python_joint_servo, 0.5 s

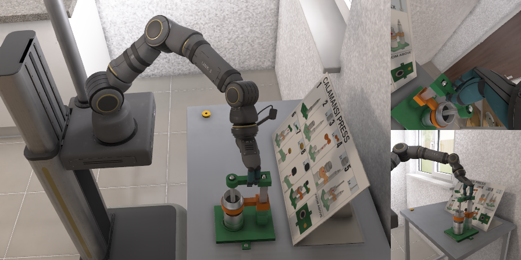R joints 161 -48 107 85 21 50 43, 472 -318 1035, 0 -3 -100, 3 -100 3, 11, tips 13 27 106, 19 51 107, 3 50 107. Torso joints 559. Base. Camera 383 -985 1896, -4 70 -71, 100 -1 -8
arm.servo_j([2.806, -0.846, 1.861, 1.488, 0.369, 0.868, 0.756])
arm.gripper.move(0.011)
arm.move_thumb(0.013, 0.027, 0.106)
arm.move_index(0.019, 0.051, 0.107)
arm.move_middle(0.003, 0.050, 0.107)
torso.move(0.559)
base.move(0.000, 0.000, 0.000)

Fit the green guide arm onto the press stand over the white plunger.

arm.servo_j([2.804, -0.859, 1.872, 1.509, 0.379, 0.842, 0.759])
arm.gripper.move(0.000)
arm.move_thumb(0.013, 0.045, 0.100)
arm.move_index(0.018, 0.044, 0.105)
arm.move_middle(0.004, 0.040, 0.103)
